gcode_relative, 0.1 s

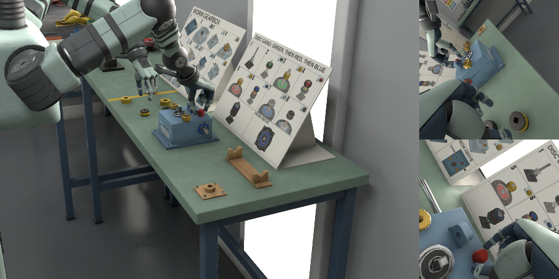R 541 5 93, 0 -1 -100, 96 27 -1, 15, tips 11 21 104, 13 59 105, 6 37 55, -9 35 49. L 449 246 70, 1 0 -100, -26 97 0, 27, tips 12 -12 105, 13 -66 106, 5 -37 62, -8 -34 55. Base. Camera -51 -1400 695, 37 83 -42, 92 -40 1

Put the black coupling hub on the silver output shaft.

T1 G91 G1 X-0.2 Y-0.2 Z1.6 A0.0 B0.0 C0.0 S16.0
T1 M100 (thumb) 0.7 0.6 1.1
T1 M100 (index) 0.0 -1.0 0.6
T1 M100 (middle) 0.0 -0.4 1.6
T1 M100 (ring) 0.0 -0.6 2.3
T2 G91 G1 X0.0 Y0.0 Z0.0 A0.0 B0.0 C0.0 S26.8
